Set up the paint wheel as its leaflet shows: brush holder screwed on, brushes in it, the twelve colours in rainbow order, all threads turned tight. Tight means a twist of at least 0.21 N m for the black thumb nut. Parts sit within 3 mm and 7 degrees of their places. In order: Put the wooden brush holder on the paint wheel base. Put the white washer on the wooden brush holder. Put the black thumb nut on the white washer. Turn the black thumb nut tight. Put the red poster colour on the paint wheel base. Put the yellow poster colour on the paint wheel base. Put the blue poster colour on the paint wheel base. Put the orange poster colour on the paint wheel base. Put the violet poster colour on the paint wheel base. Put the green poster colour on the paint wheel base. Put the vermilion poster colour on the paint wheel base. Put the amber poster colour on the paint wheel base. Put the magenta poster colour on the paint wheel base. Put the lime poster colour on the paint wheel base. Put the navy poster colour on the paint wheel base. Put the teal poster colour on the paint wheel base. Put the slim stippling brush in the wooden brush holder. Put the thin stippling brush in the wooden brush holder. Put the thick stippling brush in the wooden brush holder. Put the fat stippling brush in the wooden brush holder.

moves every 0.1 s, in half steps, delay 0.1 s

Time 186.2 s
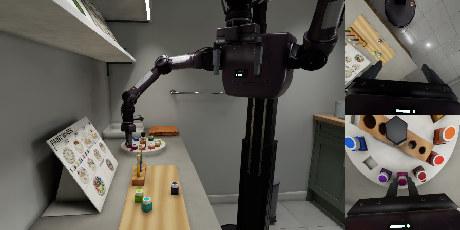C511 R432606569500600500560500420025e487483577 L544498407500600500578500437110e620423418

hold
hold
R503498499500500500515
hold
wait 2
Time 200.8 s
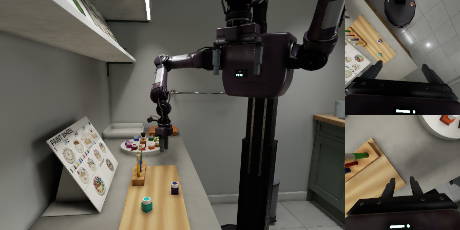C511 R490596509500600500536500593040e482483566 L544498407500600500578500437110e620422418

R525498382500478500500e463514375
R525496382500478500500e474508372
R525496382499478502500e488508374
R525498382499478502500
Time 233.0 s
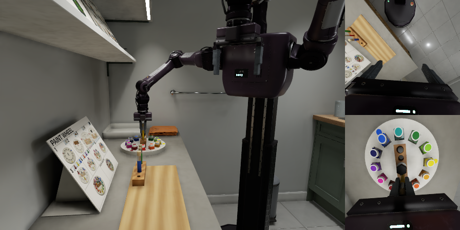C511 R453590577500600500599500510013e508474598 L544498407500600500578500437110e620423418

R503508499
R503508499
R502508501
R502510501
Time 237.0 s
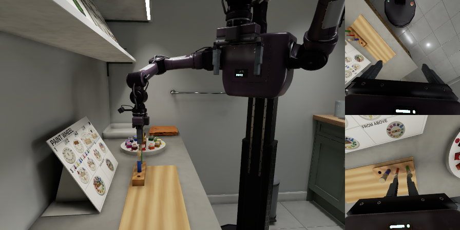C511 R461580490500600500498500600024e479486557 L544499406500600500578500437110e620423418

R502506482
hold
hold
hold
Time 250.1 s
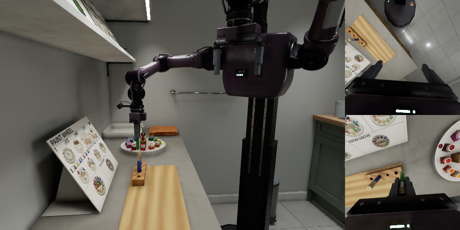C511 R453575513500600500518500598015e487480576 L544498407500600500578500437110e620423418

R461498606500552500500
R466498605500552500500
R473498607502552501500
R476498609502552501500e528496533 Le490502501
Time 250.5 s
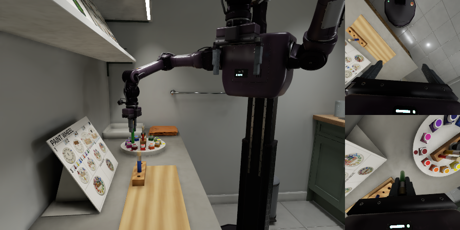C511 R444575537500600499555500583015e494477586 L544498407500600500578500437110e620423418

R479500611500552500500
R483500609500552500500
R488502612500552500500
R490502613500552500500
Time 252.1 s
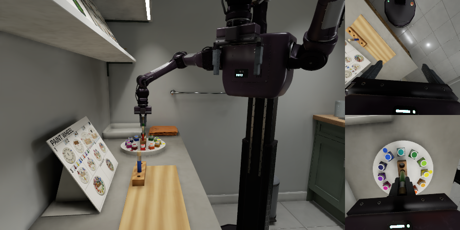C511 R452582591500600500599500511015e515474603 L544499407500600500578500437110e620423418

R504498501
R503502502
R503506502
R502508501
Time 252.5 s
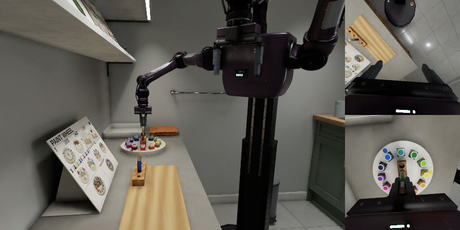C511 R452582591500600500599500511015e515474603 L545498407500600500578500437110e620423418

R502508501
R503508499
R504508501
R503508502
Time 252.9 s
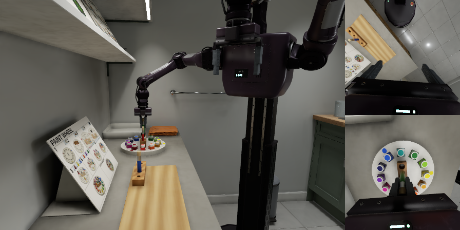C511 R452585591500600500599500511015e514475602 L544498407500600500578500437110e620423418

R503510502
R503510502
R503510502
R503508502
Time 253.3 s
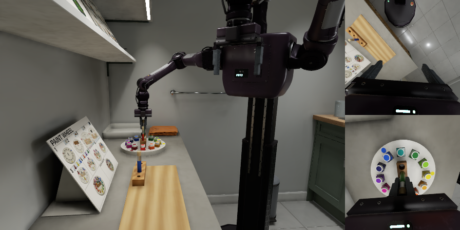C511 R452587591500600499599500511015e513475602 L544498407500600500578500437110e620423418

R503508502
R503510502
R503510502
R503510502
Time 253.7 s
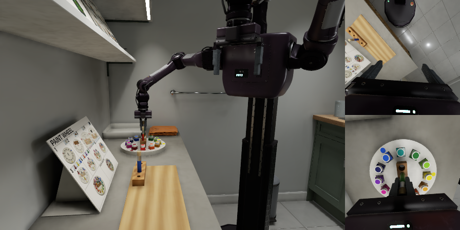C511 R452590591500600499599500511015e512476601 L544498407500600500578500437110e620423418

R503510502
R503510502
R503510502
R503510502
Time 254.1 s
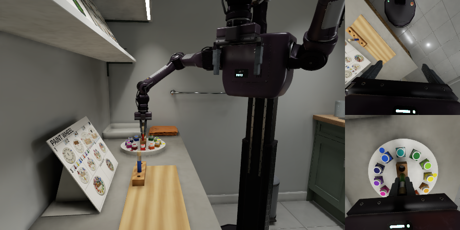C511 R452592591500600499599500511015e510476600 L544498407500600500578500437110e620423418

R503510502
R503508502
R503504502
hold
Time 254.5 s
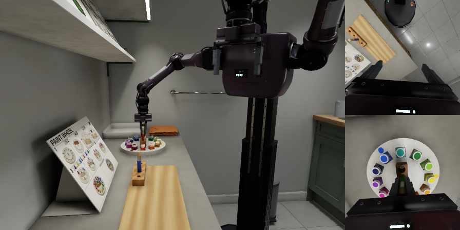C511 R452594591500600499599500511015e509477600 L544498407500600500578500437110e620423418

hold
R503500502500500500517
hold
hold
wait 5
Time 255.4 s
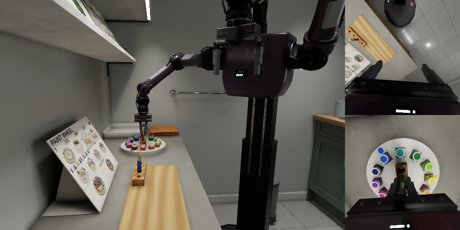C511 R452595592500600499599500511032e509477600 L544498407500600500578500437110e620423418

R501484498
R503458499e518498512
R506430499
R504404498
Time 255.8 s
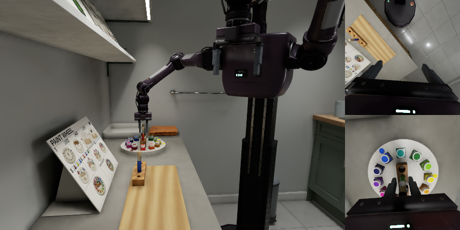C511 R452589591500600499599500511032e514475602 L544499407500600500578500437110e620423418

R507410476
R510438430
R511468397e482510491
R510490384501502498500e470516487
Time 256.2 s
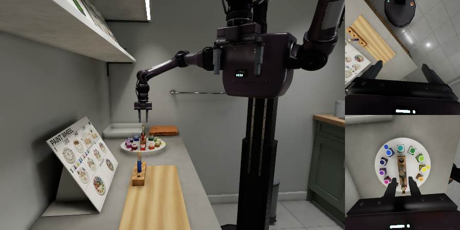C511 R453572582500600500599500511032e517473604 L545498407500600500578500437110e620423418

R512500383
R514504385500502500500
R515504387
R516504386500502500500
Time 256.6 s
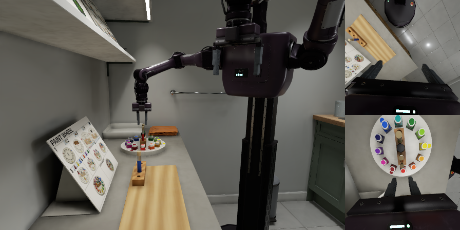C511 R455573556500600500600500509032e507476598 L544499407500600500578500437110e620423418

R514504385498504499500
R513506386
R513506386500502500500
R514506385
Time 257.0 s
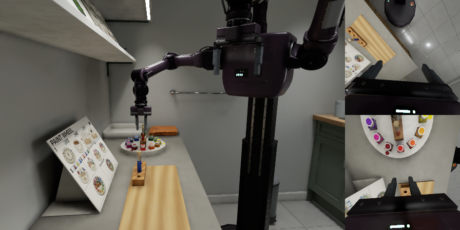C511 R457574530500600500600500507032e493478585 L544498407500600500578500437110e620423418

R514508385499502502500
R513510386
R514512389500502500500
R514514389e460510401
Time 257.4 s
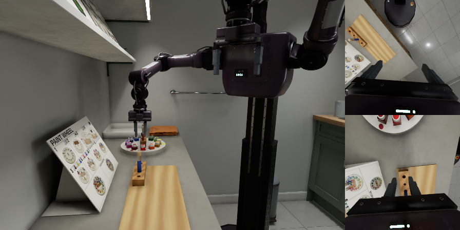C511 R460577504500600500600500505032e482481566 L544498407500600500578500437110e620423418

R512512395e469508402
R510508408e480510415
R510506427e487510426
R508504448
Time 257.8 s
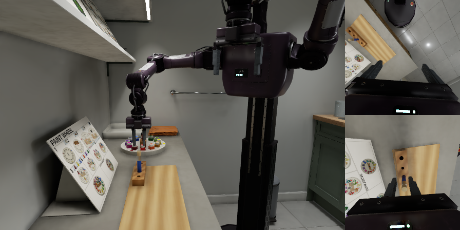C511 R462580482500600500600500505032e477483547 L544498406500600500578500437110e620422418

R505502467
R504500486
hold
hold
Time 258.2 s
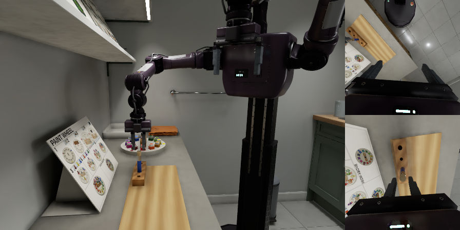C511 R462581476500600500600500505032e476484543 L544498407500600500578500437110e620423418

hold
R504520501
R504544501497500501500
R503558502
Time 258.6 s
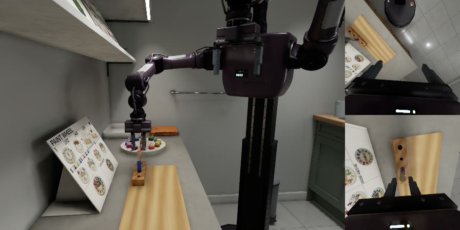C511 R462584476500600500600500505032e476486543 L544498407500600500578500437110e620423418

R502562501
R502552501
R503538502
R503520502
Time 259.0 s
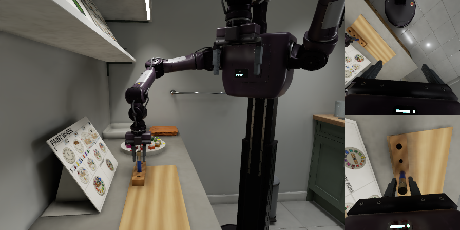C511 R462597476500600499600500505032e477491540 L544498407500600500578500437110e620423418

hold
hold
R502496501500500500468
hold
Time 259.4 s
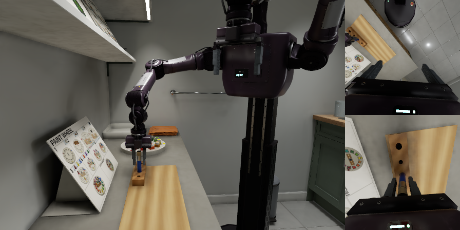C511 R462599476500600499600500505032e477491540 L544498407500600500578500437110e620423418

R503498499
hold
hold
hold
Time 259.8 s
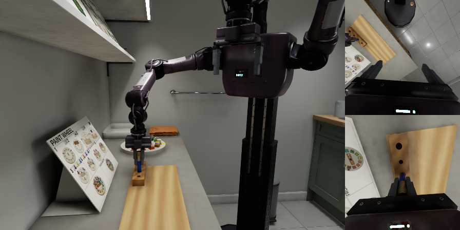C511 R462599476500600499600500505018e477491539 L544498407500600500578500437110e620423418

R503492502
R503468502
R502438501502500501500e495470504
R503408502
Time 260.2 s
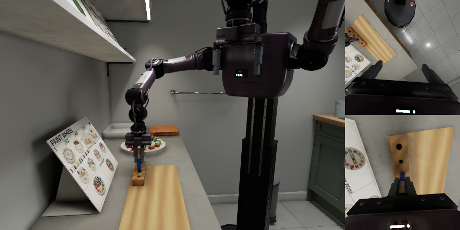C511 R462592476500600499600500505018e477488541 L544499407500600500578500437110e620423418

R501392513
R489412553
R475444596
R469472619
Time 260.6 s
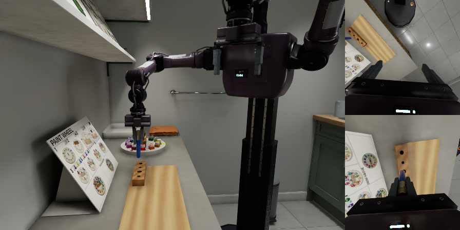C511 R459574487500600500600501505018e478481555 L545499406500600500578500437110e620423418

R470486622500498500500
R473490621
R475490620500498500500
R477492622
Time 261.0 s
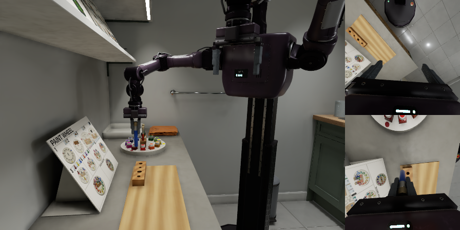C511 R452571515500600499600500506018e487479576 L544498407500600500578500437110e620423418

R476494623502498501500
R476494623
R476494623
R476494623500498500500
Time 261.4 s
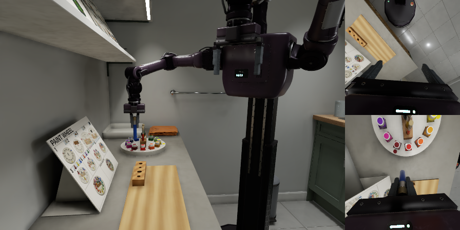C511 R446570542500600500600500507018e498478590 L544498407500600500578500437110e620423418

R477496622e534498532
R479496623e530494527
R480496624e522488517
R482498625502498501500
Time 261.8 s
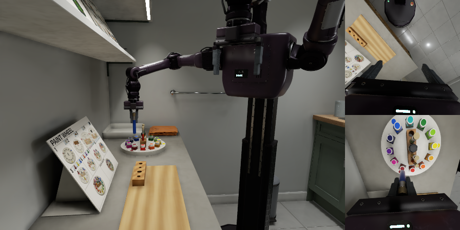C511 R441570569500600499600500508018e505476597 L544498407500600500578500437110e620423418

R489504622
R499512621
R513522614500498500500
R538534573
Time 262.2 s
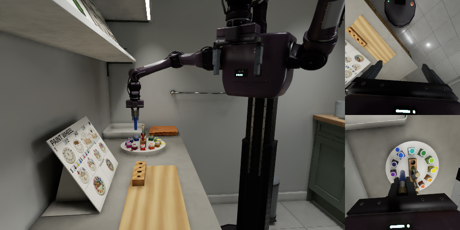C511 R440573596501600499599499510018e508474599 L544498407500600500578500437110e620423418

R558544529e532504521
R555538496
R541524482
R522510486
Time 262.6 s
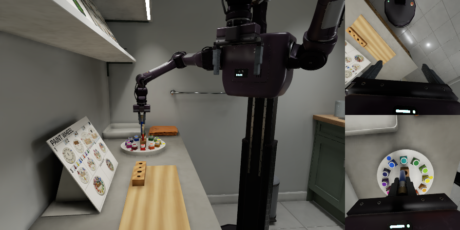C511 R451581598500600500599500510018e515474603 L545498407500600500578500437110e620423418

hold
hold
hold
R504498501
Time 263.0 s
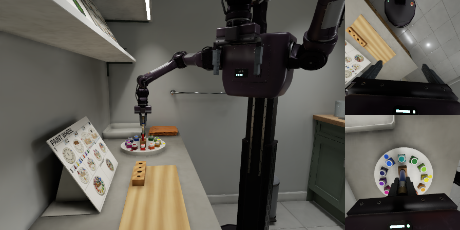C511 R451582597500600499599500510018e515474603 L544499407500600500578500437110e620423418

R504500501
R504502501502500501500
R503506499
R503508499
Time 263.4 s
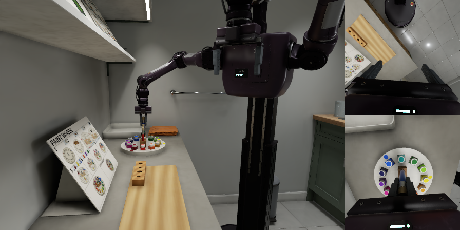C511 R451583598500600500599500510018e515474603 L544498407500600500578500437110e620423418

R503510499
R504508501
R503508502
R503510502
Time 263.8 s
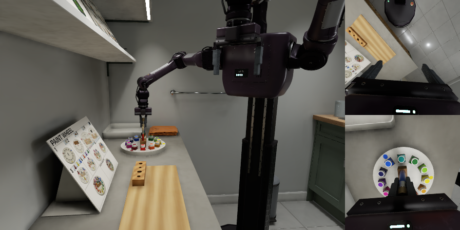C511 R451585597500600500599500510018e514475602 L544499407500600500578500437110e620423418

R503510502
R503510502
R503510502
R503508502
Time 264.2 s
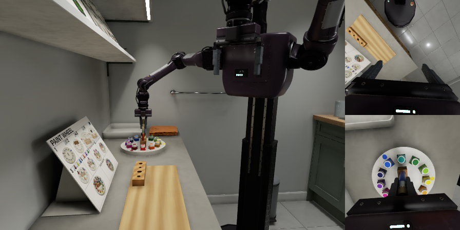C511 R451588597500600499599500510018e513475602 L544498407500600500578500437110e620423418

R503508502
R503510502
R503510502
R502510501
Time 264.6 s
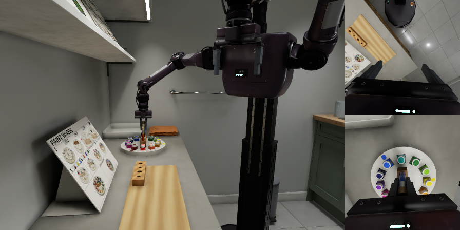C511 R451590597500600499599500510018e512476601 L544498407500600500578500437110e620423418

R503510502
R503510502
R503508502
R503508502
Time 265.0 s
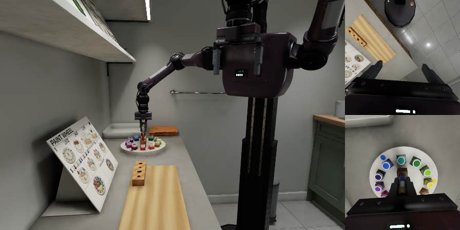C511 R451593597500600499599500510018e510476600 L544498407500600500578500437110e620423418

R503510502
R502508501
R503498499500500500500
R503498502
